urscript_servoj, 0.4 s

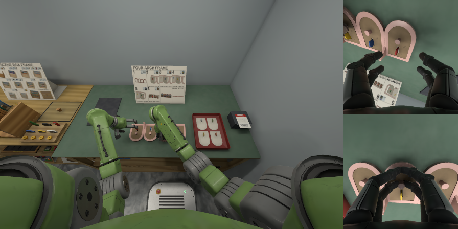R joints -36 3 41 60 125 138 72, 445 51 32, -3 -8 -100, 0 100 -8, 0, tips 18 -4 146, 18 6 146, -18 13 146, -18 -10 146. L joints 24 -28 65 75 62 -122 -56, 479 282 92, 32 -23 -92, -12 95 -28, 79, tips 18 48 147, 18 -48 147, -18 -48 147, -18 48 147. Torso joints 731. Base. Head 0 54. Camera 105 1 757, 58 0 -81, 0 -100 0
servoj([-0.6253, 0.0539, 0.7156, 1.0498, 2.1732, 2.4127, 1.2637]) # right
rq_move(255) # right
set_thumb([0.018, -0.004, 0.146]) # right
set_index([0.018, 0.006, 0.146]) # right
set_middle([-0.018, 0.013, 0.146]) # right
set_ring([-0.018, -0.010, 0.146]) # right
servoj([0.4169, -0.4902, 1.1301, 1.3081, 1.0854, -2.1373, -0.9853]) # left
rq_move(95) # left
set_thumb([0.018, 0.048, 0.147]) # left
set_index([0.018, -0.048, 0.147]) # left
set_middle([-0.018, -0.048, 0.147]) # left
set_ring([-0.018, 0.048, 0.147]) # left
set_torso([0.731])
set_base([0.000, 0.000, 0.0000])
set_head([0.0005, 0.9481])

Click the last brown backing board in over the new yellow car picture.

servoj([-0.6141, 0.0493, 0.6930, 1.0814, 2.2229, 2.3736, 1.2865]) # right
set_thumb([0.018, 0.005, 0.141]) # right
set_index([0.018, -0.008, 0.138]) # right
set_middle([-0.018, -0.002, 0.139]) # right
set_ring([-0.018, 0.005, 0.140]) # right
rq_move(94) # left
set_base([0.000, 0.000, 0.0002])
